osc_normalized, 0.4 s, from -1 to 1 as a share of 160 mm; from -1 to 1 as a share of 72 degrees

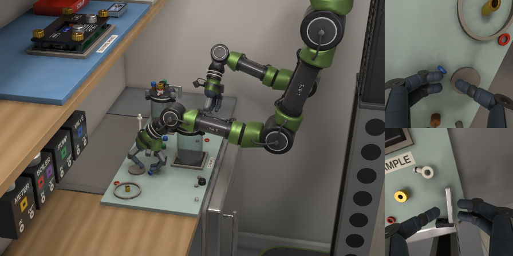R 462 -205 50, 0 0 -100, -20 -98 0, 28, tips 0 -23 129, 12 22 130, -12 22 130. L 615 206 28, 11 1 -99, 98 14 11, 20, tips 0 19 129, 12 -18 130, -12 -18 131. Base. Camera 124 1795 1117, 18 -85 -49, -98 -21 0

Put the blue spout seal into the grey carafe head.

[0.000, 0.000, 0.000, 0.000, 0.000, 0.000, 0.56, 0.000, 0.000, 0.000, 0.000, 0.000, 0.000, 0.000, 0.000, 0.000, -0.047, 0.107, 0.056, 0.005, -0.023, -0.001, 0.69, 0.000, 0.000, 0.000, 0.000, 0.000, 0.000, 0.000, 0.000, 0.000, 0.000, 0.000, 0.000]
